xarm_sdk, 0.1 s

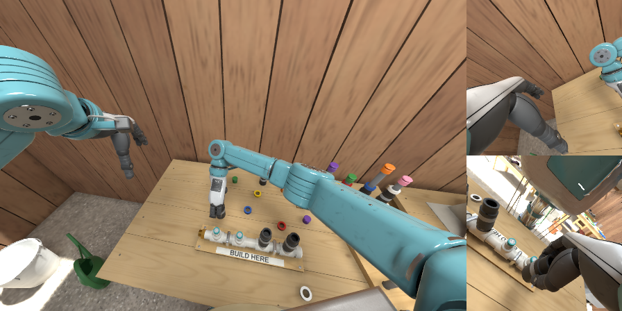R 418 -16 165, 0 1 -100, -92 39 1, 32, tips 16 22 124, 22 69 125, 4 69 126. L 441 172 439, 0 0 -100, -100 0 0, 96, tips 15 12 123, 21 -106 124, 4 -106 125. Base. Camera 122 -14 701, 72 -13 -68, -17 -98 0
right.set_servo_cartesian([417.8, -16.2, 164.5, 179.6, 0.4, -112.7])
right.set_gripper_position(282)
right.move_thumb(15.6, 22.1, 124.1)
right.move_index(21.5, 69.2, 124.9)
right.move_middle(4.0, 68.7, 125.5)
left.set_servo_cartesian([440.6, 172.3, 439.4, 180.0, 0.0, -90.0])
left.set_gripper_position(850)
left.move_thumb(15.2, 12.0, 123.1)
left.move_index(21.2, -105.7, 124.2)
left.move_middle(4.1, -106.2, 125.3)
base.move(0.0, 0.0, 0.0)

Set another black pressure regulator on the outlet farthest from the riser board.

right.set_servo_cartesian([401.1, -8.2, 170.5, 180.1, 0.4, -90.7])
right.set_gripper_position(152)
right.move_thumb(16.5, 34.8, 121.4)
right.move_index(21.0, 60.9, 123.0)
right.move_middle(4.7, 63.4, 123.3)
base.move(-0.1, -0.1, 0.0)
